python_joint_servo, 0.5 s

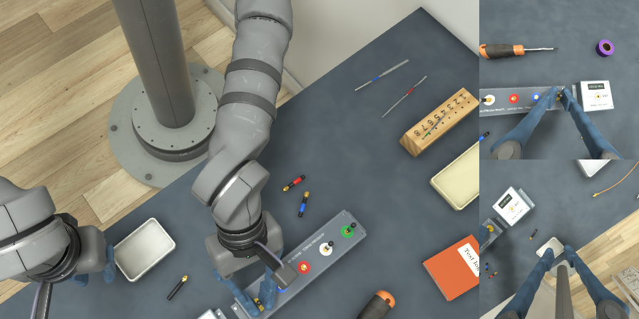R joints 66 36 -49 78 119 -141 105, 620 -305 156, 0 0 -100, -34 -94 0, 22. L joints 70 -18 -61 27 53 -71 64, 764 -115 70, 52 -10 -85, -4 -100 9, 6. Camera 801 -167 821, -33 18 -93, 48 88 0
right.servo_j([1.145, 0.636, -0.855, 1.362, 2.075, -2.461, 1.830])
right.gripper.move(0.022)
left.servo_j([1.226, -0.306, -1.061, 0.468, 0.926, -1.243, 1.111])
left.gripper.move(0.006)

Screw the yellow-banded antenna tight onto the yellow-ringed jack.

right.gripper.move(0.021)
left.servo_j([1.214, -0.202, -0.923, 0.460, 1.282, -1.152, -0.331])
left.gripper.move(0.000)
